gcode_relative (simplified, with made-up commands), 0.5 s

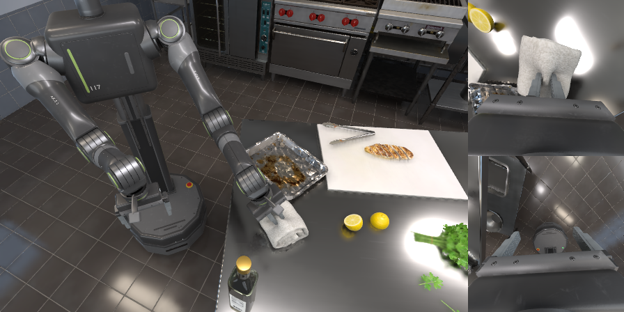R 600 8 146, 0 0 -100, 0 -100 0, 110. L 699 391 62, 21 40 -89, 19 -91 -36, 18. Camera 1060 115 834, -64 23 -73, 35 94 -1

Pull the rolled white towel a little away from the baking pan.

T1 G91 G1 X0.3 Y0.2 Z-0.2
T2 G91 G1 X-0.5 Y-4.9 Z22.8 A-0.7 B0.0 C-7.7 S9.1
